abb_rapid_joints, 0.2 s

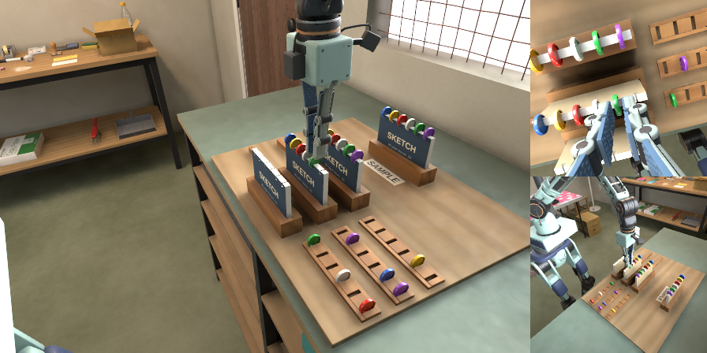R joints -35 50 -51 90 42 61 -16, 576 15 158, 0 -1 -100, -20 -98 0, 13. Torso joints 433. Base. Camera 212 -377 457, 45 70 -56, 81 -58 -7
MoveAbsJ [-35.0,49.7,-51.2,90.2,42.4,61.1,-16.1], vmax, fine, tool0;
g_MoveTo 13.0;
Set_torso [432.5];
Set_base [0.0,0.0,0.0];

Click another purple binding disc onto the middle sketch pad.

MoveAbsJ [-32.0,47.8,-51.5,91.4,41.1,61.3,-19.3], vmax, fine, tool0;
g_MoveTo 17.0;
Set_base [0.0,0.1,0.0];
